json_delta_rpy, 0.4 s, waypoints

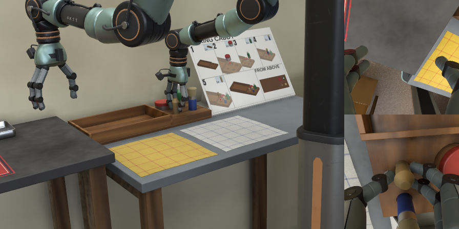R 528 -265 56, 8 1 -100, 93 -36 7, 16, tips 0 -17 145, 12 20 147, -12 12 145. L 545 237 205, 0 0 -100, 0 -100 0, 99, tips 0 60 146, 12 -56 147, -12 -56 147. Base. Camera -446 1022 510, 59 -76 -29, -80 -60 -5

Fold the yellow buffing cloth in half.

{"right": {"position": {"x": -0.7, "y": 0.8, "z": 1.1}, "grip": 0.31, "thumb": {"thumb_x": 0.0, "thumb_y": -11.5, "thumb_z": 0.0}, "index": {"index_x": 0.0, "index_y": 8.5, "index_z": 0.0}, "middle": {"middle_x": 0.0, "middle_y": 15.0, "middle_z": 0.5}}, "left": {"position": {"x": 0.1, "y": 0.0, "z": 0.0}, "rotation": {"roll": 0.0, "pitch": -0.1, "yaw": 0.0}, "grip": 0.58, "thumb": {"thumb_x": 0.0, "thumb_y": -11.0, "thumb_z": 0.0}, "index": {"index_x": 0.0, "index_y": 17.5, "index_z": -0.1}, "middle": {"middle_x": 0.0, "middle_y": 17.5, "middle_z": -0.1}}, "base": {"forward": -0.1, "left": 0.1, "turn_left": 0.0}}
